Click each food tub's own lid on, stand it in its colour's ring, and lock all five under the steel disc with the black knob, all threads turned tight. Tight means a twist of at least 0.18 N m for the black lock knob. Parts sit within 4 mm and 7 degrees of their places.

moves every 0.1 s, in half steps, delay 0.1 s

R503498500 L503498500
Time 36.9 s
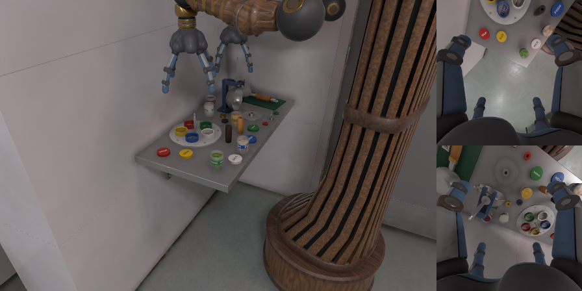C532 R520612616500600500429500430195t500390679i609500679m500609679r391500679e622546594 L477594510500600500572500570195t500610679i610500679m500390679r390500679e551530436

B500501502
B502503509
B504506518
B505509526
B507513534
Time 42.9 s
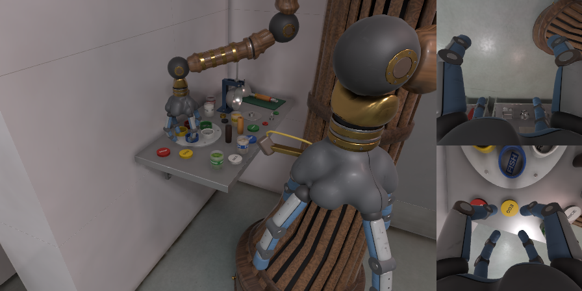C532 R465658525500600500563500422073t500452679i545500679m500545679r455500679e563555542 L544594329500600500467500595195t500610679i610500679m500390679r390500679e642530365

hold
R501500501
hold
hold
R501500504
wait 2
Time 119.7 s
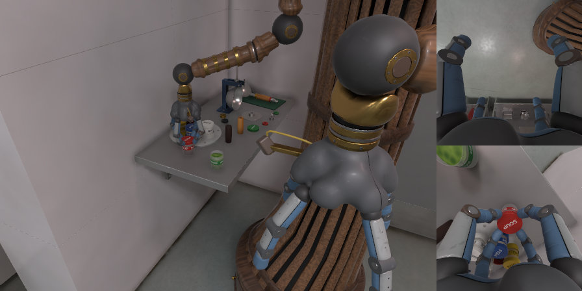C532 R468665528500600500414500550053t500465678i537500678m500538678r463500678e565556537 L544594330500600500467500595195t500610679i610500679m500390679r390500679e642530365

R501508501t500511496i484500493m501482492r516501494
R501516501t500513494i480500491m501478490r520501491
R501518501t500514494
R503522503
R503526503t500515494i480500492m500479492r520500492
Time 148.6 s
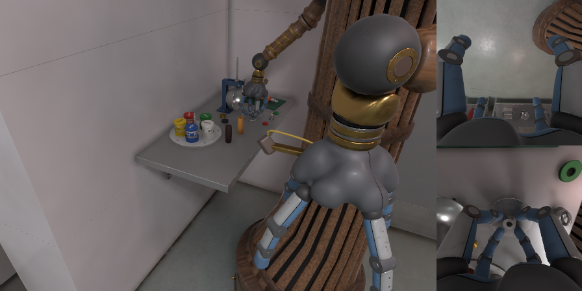C532 R546678619491599507517508402040t500469677i529500676m500529676r471500676e611529582 L544594330500600500467500595195t500610679i610500679m500390679r390500679e642530364

Rt500498501i505500502m500504502r496500502
Rt500495502
hold
hold
R499502499m500503501
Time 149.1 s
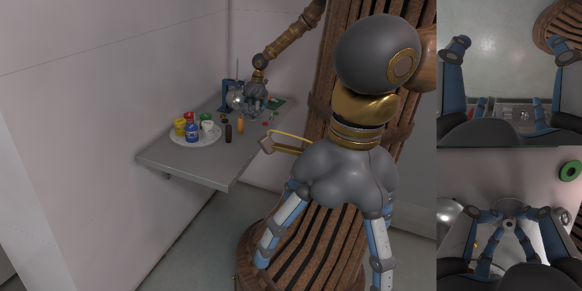C532 R546678619491599507517508402045t500467678i532500678m500531678r468500678e611529582 L544594330500600500467500595195t500610679i610500679m500390679r390500679e642530364

hold
Rm500503501r499500500
Ri501501501
Rm500504501
R499500501t500504500i496501501m500497501r505500500
R500498500r505500500
Rt500504500i495500500
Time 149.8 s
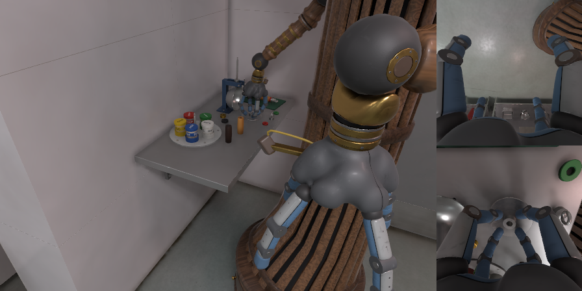C532 R546678619491599507517508402044t500468679i532500679m500532679r468500679e611529582 L544594330500600500467500595195t500610679i610500679m500390679r390500679e642530364

R499504501t500504500i494500499m500494499r505500500
R499504501t500504500i494500499m500494499r505500500
Rt500504500i495500500m500495500r505500500
Rt500504500i496500500m500496500r505500500
Rt500504500i501500500m500496500r505500500
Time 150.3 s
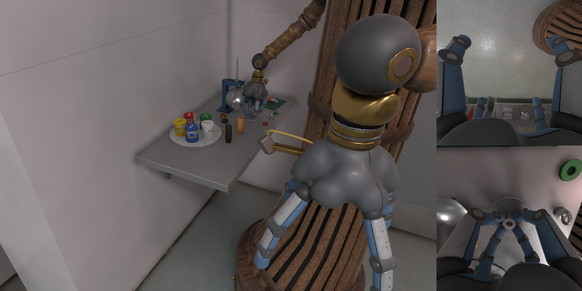C532 R546678619491599507517508402030t500474679i524500679m500525678r475500679e611529582 L544594330500600500467500595195t500610679i610500679m500390679r390500679e642530364

Rt500504500i501500500m500496500r505500500
Rt500499500m500499500r500500499
Rt500504498i493500497m500495497r507500496
R501504501t500509495i486500494m500488494r513500493
R500492500t500513494i482500491m500484491r518500491
R500470500e521488498
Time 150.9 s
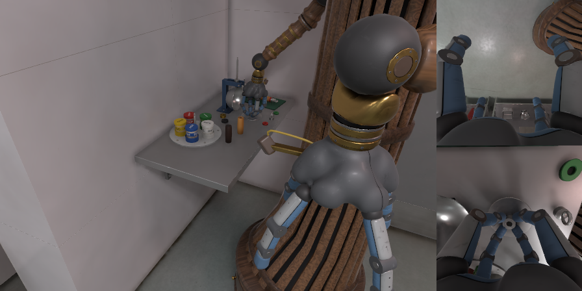C532 R546678619491599507517508402025t500477678i523500678m500521678r478500678e611529582 L544594330500600500467500595195t500610679i610500679m500390679r390500679e642530364

R496444493t500511494e538476495
R490420479500498500500e549468495
R480414458497496500500e548470488
R470426437497496500500m499484491
R461444420500496500500
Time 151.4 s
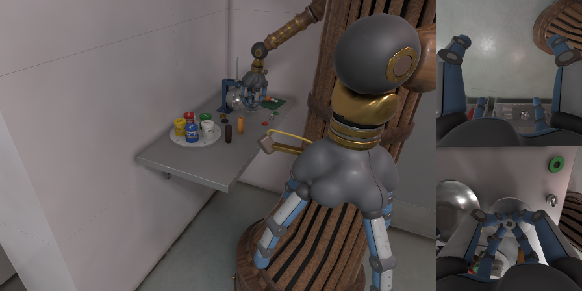C532 R544662614491599507518508402023t500478678i522500678m500521678r479500678e622523580 L544594330500600500467500595195t500610679i610500679m500390679r390500679e642530364

R454462407
R450476406
R444484409497496500500e486526466
R435486414
R426486424500496500500
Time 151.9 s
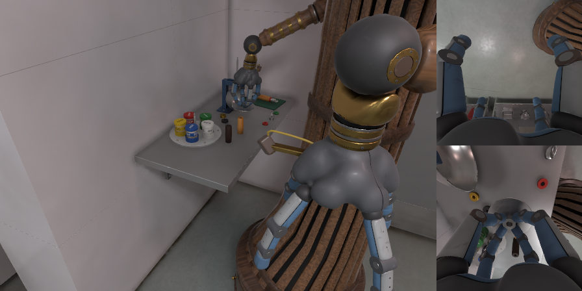C532 R531651589491599506521508403023t500478678i522500678m500521678r479500678e624526570 L544594330500600500467500595195t500610679i610500679m500390679r390500679e642530364

R415484439
R405484451499498499500
R399486469499498499500e428550488
R395486484500496500500e422550485
R392484493499496501500e416546485
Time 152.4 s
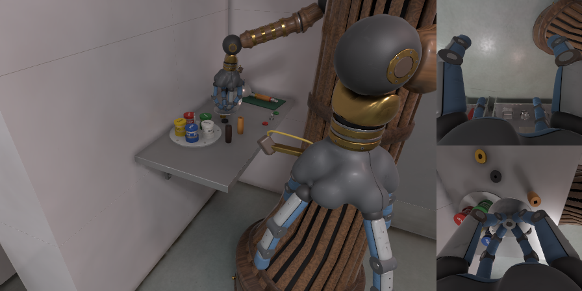C532 R507647573491599506523508403023t500478678i522500678m500521678r479500678e609538566 L544594330500600500467500595195t500610679i610500679m500390679r390500679e642530364

R392484498e412544481
R401488501500498500500e412540475
R412494501
R434502502501498501500
R462512502501498501500
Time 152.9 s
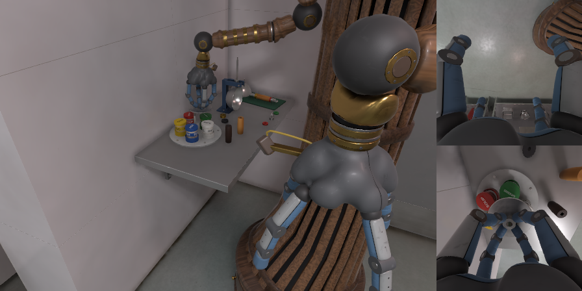C532 R478644571491599505526507404023t500478678i522500678m500521678r479500678e585549560 L544594330500600500467500595195t500610679i610500679m500390679r390500679e642530364

R486514503
R499506501
Ri484498492
hold
hold
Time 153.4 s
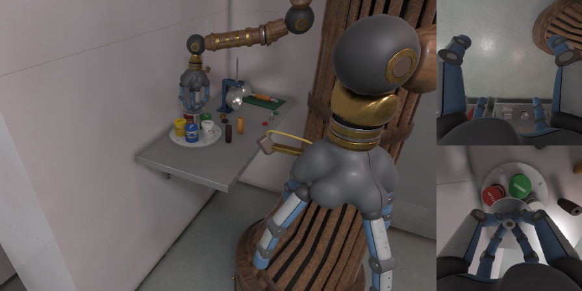C532 R473646571491599506527508404023t500478678i522500678m500521678r479500678e580551557 L544594330500600500467500595195t500610679i610500679m500390679r390500679e642530364

R500500503
R500502503
R501512501501500501500
R503522503
R503522503501500501500
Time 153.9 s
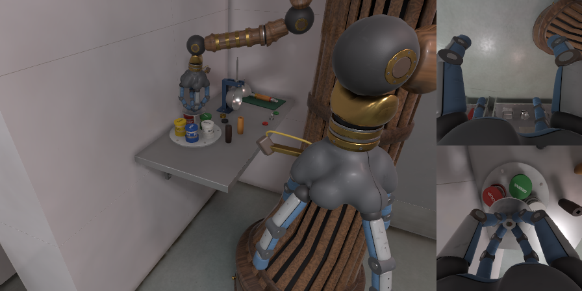C532 R473648571490599506527509404023t500478678i522500678m500521678r479500678e580551557 L544594330500600500467500595195t500610679i610500679m500390679r390500679e642530364

R501516501
R503508500
R501504501
R501502501
hold
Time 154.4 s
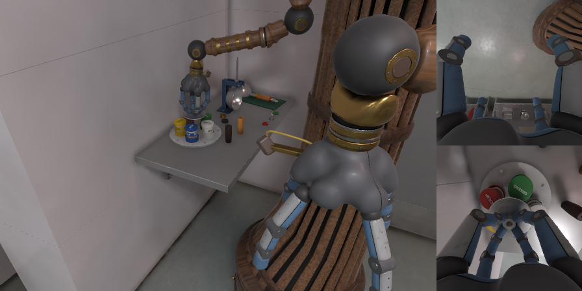C532 R473652571490599507527510404023t500478678i522500678m500521678r479500678e579551557 L544594330500600500467500595195t500610679i610500679m500390679r390500679e642530364

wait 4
R503498503
hold
hold
Rm499485492r516500492
hold
hold
R500502500
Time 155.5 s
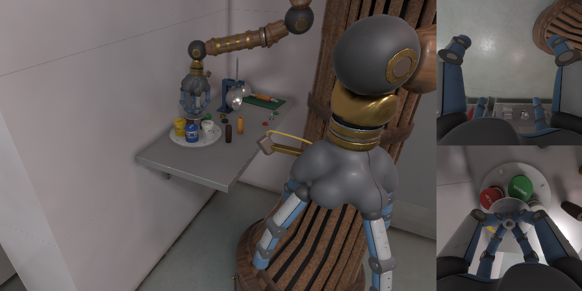C532 R473652571490599507526510404023t500478678i522500678m500521678r479500678e579551557 L544594330500600500467500595195t500610679i610500679m500390679r390500679e642530364

R500506500
R500512500
R501516501
R503512503
R503508503
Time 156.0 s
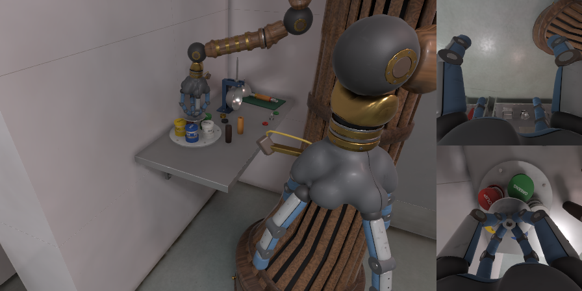C532 R473655571490599507526510404023t500478678i522500678m500521678r479500678e578552556 L544594330500600500467500595195t500610679i610500679m500390679r390500679e642530364

hold
hold
hold
R501502501
R501504501
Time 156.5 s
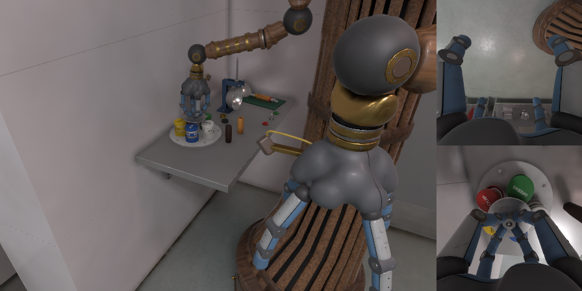C532 R473656571490599507526510404023t500478678i522500678m500521678r479500678e578552556 L544594330500600500467500595195t500610679i610500679m500390679r390500679e642530364

R501510501
R501516501
R501514501
R499508501
hold
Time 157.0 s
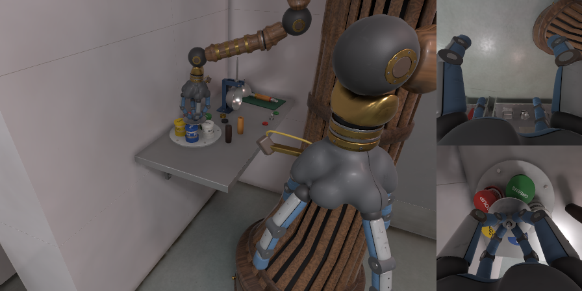C532 R473659571490599507526510404023t500478678i522500678m500521678r479500678e577552556 L544594330500600500467500595195t500610679i610500679m500390679r390500679e642530364

hold
Rt500506497i492499496m499493496r508500496
R501500501t500501500i499500500m500500501r501500500
Rt500499500i501500500m500501500r499500500
Rt500499500i502500500m500502500r499500500
Rt500498499i502500499m500502499r498500499
R501498501t500498500i503500500m500503500r497500500
R501480501t500491500i510500501m500510501r489500500
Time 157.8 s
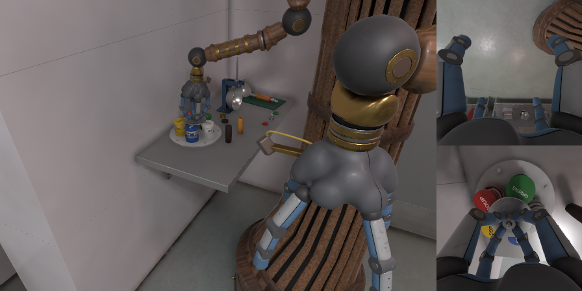C532 R473659571490599507526510404029t500475679i525500678m500523678r477500679e577552556 L544594330500600500467500595195t500610679i610500679m500390679r390500679e642530364

R503460503500498500500t500491500i510500501m500511501r489500500
R510448510499494499500
R520448520497488497500i503500500
R543468536499482496500
R566494556497476494500
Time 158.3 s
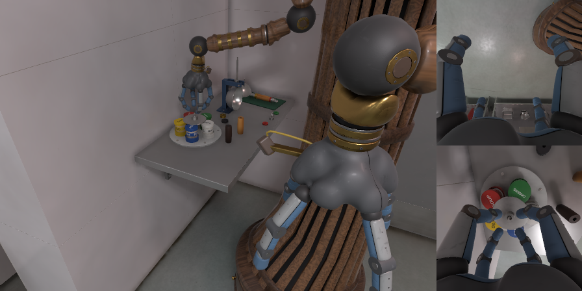C532 R476648573490599506533509406049t500465678i534500679m500534679r466500678e581550559 L544594330500600500467500595195t500610679i610500679m500390679r390500679e642530364

R577514564497474494500
R577526564497472494500
R577532564496472493500
R574534564497474494500e530474538
R571542559499474493500e523476534
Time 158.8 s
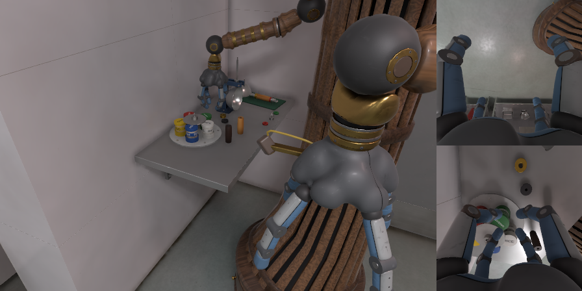C532 R497653591496600502557504418049t500465678i534500679m500534679r465500678e593543571 L544594330500600500467500594195t500610679i610500679m500390679r390500679e642530364

R566550553499474493500e509482534
R543558536499480496500
R523562520499486499500
R509550506499492499500
R501534501
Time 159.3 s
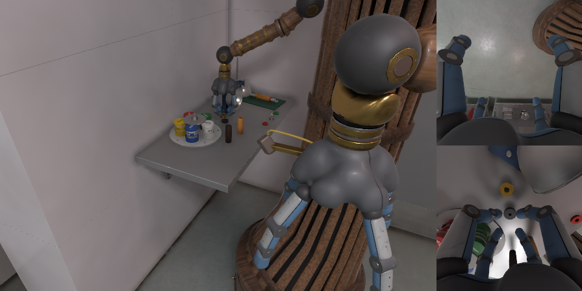C532 R509667601499600499571500430049t500465678i534500679m500534679r465500678e593540579 L544594330500600500467500595195t500610679i610500679m500390679r390500679e642530364

R500516500
R500504500
hold
hold
R501522501501502501500
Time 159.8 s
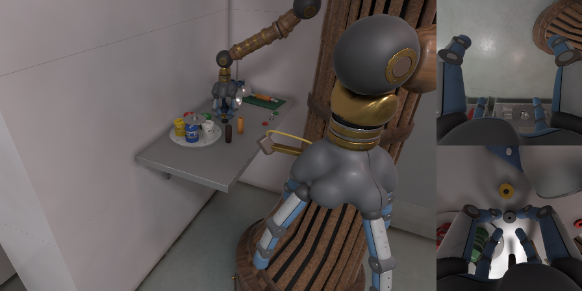C532 R509672601500600499572500431049t500465678i534500679m500534679r465500678e590541578 L544594330500600500467500595195t500610679i610500679m500390679r390500679e642530364

R501544504503502500500
R500538503
R500522500
R501510501
R501504501
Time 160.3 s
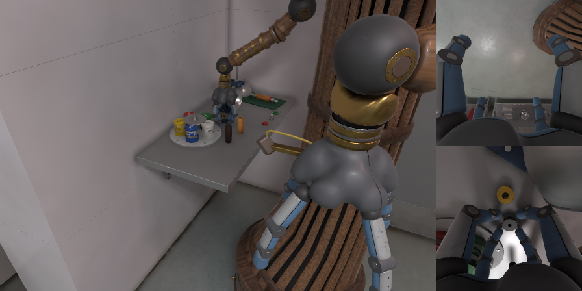C532 R509680601500600500571500430049t500465678i534500679m500534679r465500678e586543577 L544594330500600500467500595195t500610679i610500679m500390679r390500679e642530364

R501502501
hold
Rm500501501r499501501
hold
Rt500502501i498500501m500499501r501501501
R503500500t500504500i496500500m500496500r504500500
R504498499t500505500i495500500m500495500r505500500
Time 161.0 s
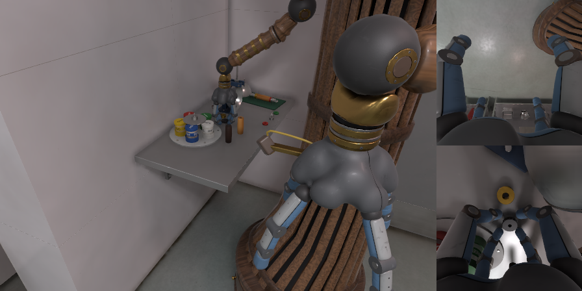C532 R509680601500600500571500430048t500466679i534500679m500534679r466500679e586543577 L544594330500600500467500595195t500610679i610500679m500390679r390500679e642530364

R503500497t500505500i494500500m500495500r505500500
R501502499t500505500i495500500m500495500r505500500
Rt500505500i495500500m500495500r505500500
Rt500505500i494500500m500495500r505500500
Rt500505500i495500500m500495500r505500500
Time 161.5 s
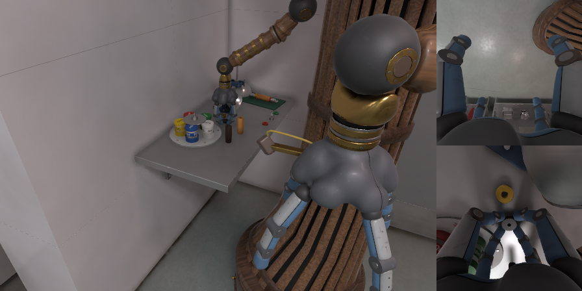C532 R509680601500600501571500430033t500474679i526500679m500527679r473500679e586543577 L544594330500600500467500595195t500610679i610500679m500390679r390500679e642530364

Rt500501499i497500499m500497499r502500499
Rt500504497i493500496m500492496r507500496
Rt500508495i488500493m500487493r512500493
Rt500509495i487501493m500487493r514500493
R500498503r513500494
R501484501e511498497
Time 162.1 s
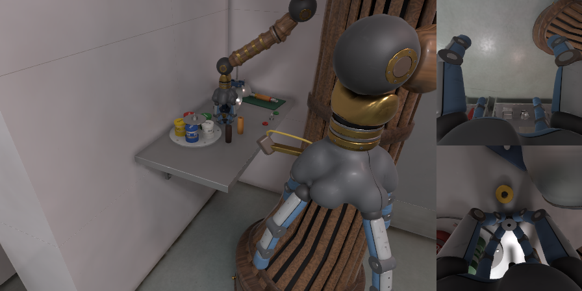C532 R509680601500600501571500430029t500475678i524500679m500525678r475500678e586543577 L544594330500600500467500595195t500610679i610500679m500390679r390500679e642530364

R500464500500498500500i488500494
R494442494500494500500
R486426489500490500500
R471422478499490499500
R459426468497490500500e504494510
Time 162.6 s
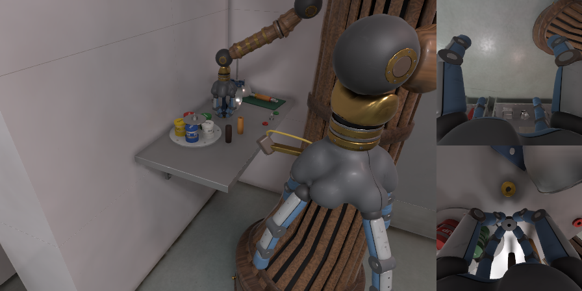C532 R508667599500600501574501433029t500476678i524500679m500525678r475500678e593540579 L544594330500600500467500595195t500610679i610500679m500390679r390500679e642530364

R444438460499488501500e487504502
R436448451500488500500
R430460446499488499500
R429468444499488499500
R429472444500490500500
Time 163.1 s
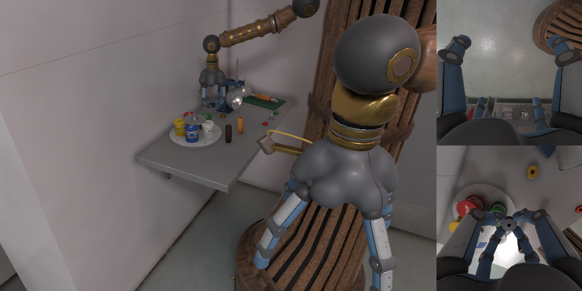C532 R492651587500600500581500442029t500476678i524500679m500525678r475500678e588541580 L544594330500600500467500595195t500610679i610500679m500390679r390500679e642530364

R432474447500490500500
R442482454500490500500e452522475
R452492464500492500500
R470504476
R486512489501498501500
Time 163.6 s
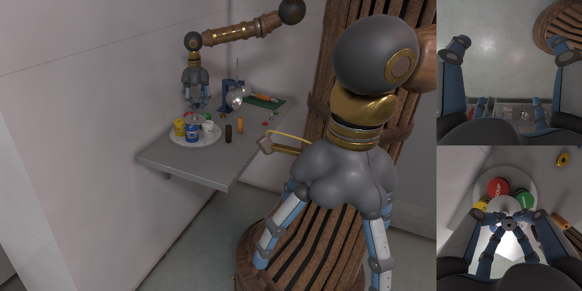C532 R475645573501600500586500450029t500476678i524500679m500525678r475500678e575547575 L544594330500600500467500595195t500610679i610500679m500390679r390500679e642530364

R497510497500498503500
hold
hold
hold
R500514503
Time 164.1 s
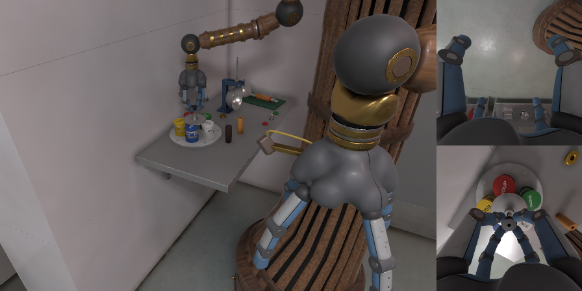C532 R473647571500600500587501451029t500476678i524500679m500525678r475500678e573547574 L544594330500600500467500595195t500610679i610500679m500390679r390500679e642530364

R500528503499498499500
R501524501
R501514501
R501508501
R501506501
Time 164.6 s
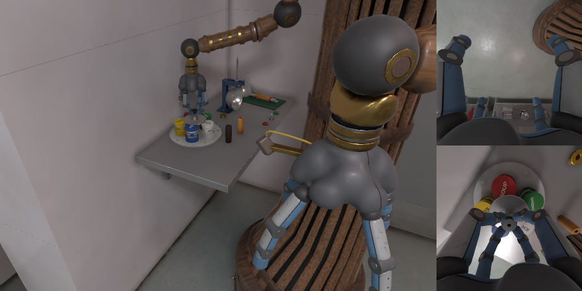C532 R473652572501600500587499451029t500476678i524500678m500525678r475500678e571548573 L544594330500600500467500595195t500610679i610500679m500390679r390500679e642530364

hold
hold
Rt500508497i488499494r513501494
hold
R501500501
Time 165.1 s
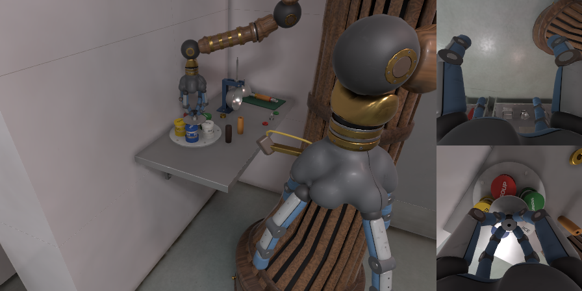C532 R473653572500600500587500451029t500475678i524499678m500525678r475500678e571548573 L544594330500600500467500595195t500610679i610500679m500390679r390500679e642530364

R501508501
R501514501500508500500
R501510501500544500500
R501502501500582500500
R501502501500598500500
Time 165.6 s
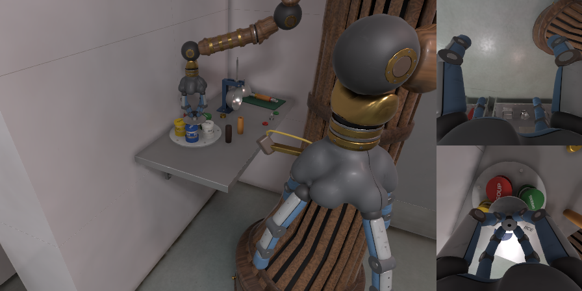C532 R473655572500600500574500432029t500476679i524499678m501525678r475501678e571549569 L544594330500600500467500595195t500610679i610500679m500390679r390500679e642530364

R501502501501600499500
R501502501501602499500
R501504501500602500500t500508496i487501494r512499494
R501502501500602500500
R501502501500602500500
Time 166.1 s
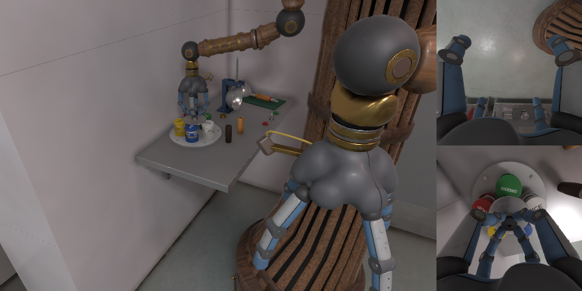C532 R473655572500600500486500401029t500476679i525499679m501525678r475500678e571553555 L544594330500600500467500595195t500610679i610500679m500390679r390500679e642530364

R500504500500600500500
R500502500500600500500
R501502501500598500500
R500502503500596500500
R500502503500596500500
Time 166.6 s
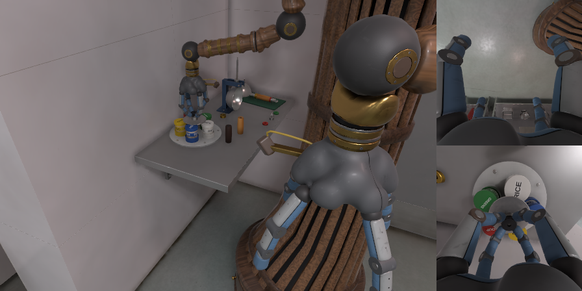C532 R473655572500600500411500455029t500475679i525499679m501525678r475500678e570554548 L544594330500600500467500595195t500610679i610500679m500390679r390500679e642530364

R501502501500596500500
R501502501500596500500
R500502503500596500500
R500502503500596500500
R501502501500596500500
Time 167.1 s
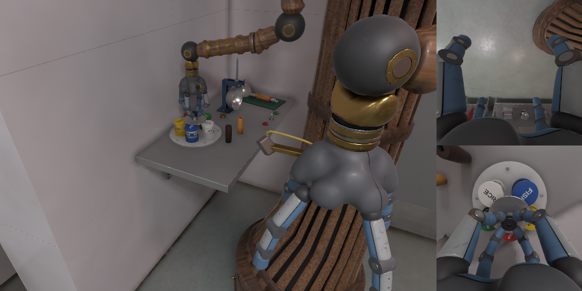C532 R473655572500600500411500545029t500475679i524499678m500525678r475500678e568555543 L544594330500600500467500595195t500610679i610500679m500390679r390500679e642530364

R501502501500596500500
R500502503500596500500
R501502501501596501500m499488494r512498494
R501502501501594501500
R501502501500594500500
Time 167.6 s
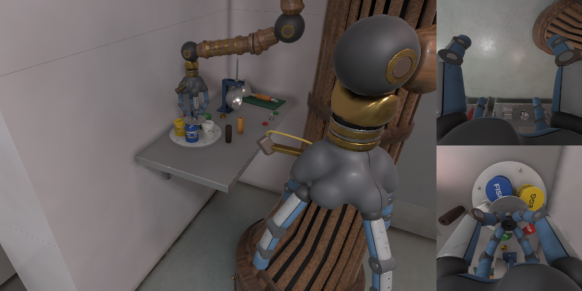C532 R473655572500600500483500599029t500476678i524500678m500525678r475500678e567555540 L544594330500600500467500595195t500610679i610500679m500390679r390500679e642530364

R501502501500596500500
R501502501500596500500
R501502501500594500500
R501502501500594500500
R501502501500596500500
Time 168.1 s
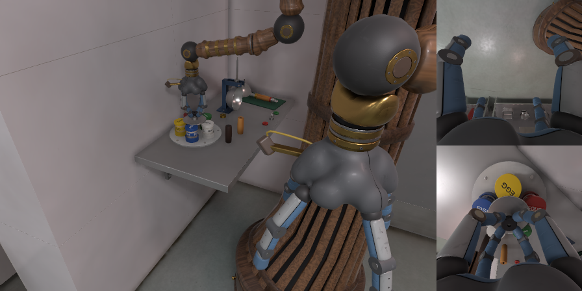C532 R473655572500600500568500573029t500476678i524500678m500525678r475499678e566555538 L544594330500600500467500595195t500610679i610500679m500390679r390500679e642530364

R501502501500596500500
R501502501500596500500
R501502501500588500500
R500502500500554500500
hold
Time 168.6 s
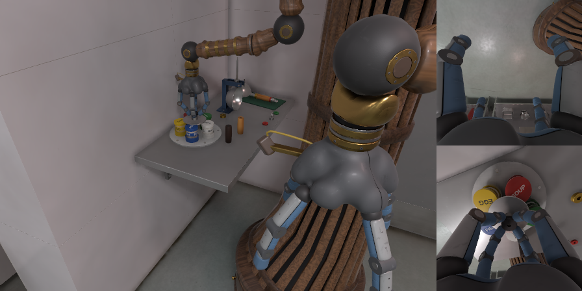C532 R473655572500600500600500495029t500476678i524500678m500525678r475499678e566556536 L544594330500600500467500595195t500610679i610500679m500390679r390500679e642530364

hold
Rr512500495
Rt500506497i491500496m500491496r509500496
R501502501500494500500t500502499i497500499m500497499r503500499
R501502501500490500500t500499500i501500500m500501500r499500500
R501502501500484500500t500499500i501500500m500501500r499500500
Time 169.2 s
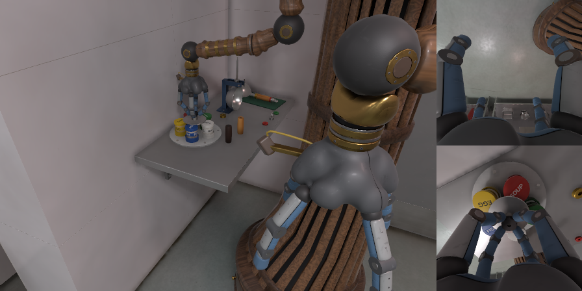C532 R473655572500600500600500494031t500475678i525500679m500526679r474500679e566556536 L544594330500600500467500595195t500610679i610500679m500390679r390500679e642530364

R501502501500474500500t500498500i502500500m500502500r498500500
R501502501500446500500t500497500i502499500m500502500r498500500
R501502501500420500500t500496500i504499500m500504500r496500500
R501500501500410500500r497500500
R501500501500408500500t500498500i503500500m500502500
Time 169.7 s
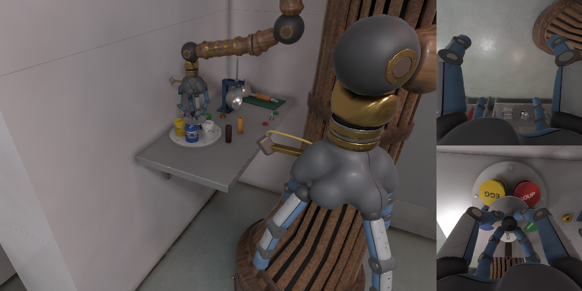C532 R473655572500600500591500542039t500471679i529500679m499529679r471500679e566556536 L544594330500600500467500595195t500610679i610500679m500390679r390500679e642530364

R500500503499408499500t500499500e503500514
R500500503497408500500t500499500r499500500
R501500501499406501500
R503500503500406500500
R501500501500404500500
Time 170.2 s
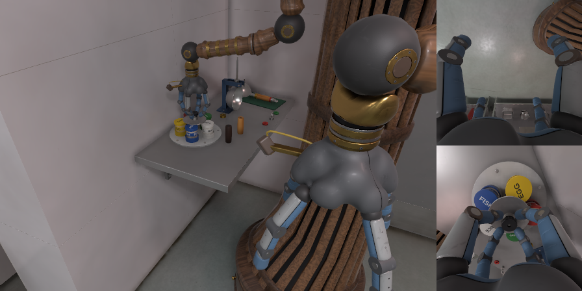C532 R473655572500600500531500595041t500469679i531500679m499531679r469500679e567555539 L544594330500600500467500595195t500610679i610500679m500390679r390500679e642530364

R500500503499404499500m501501500
R501500501499404499500
R501500501500404500500
R503500503499404501500
R501500504499404501500
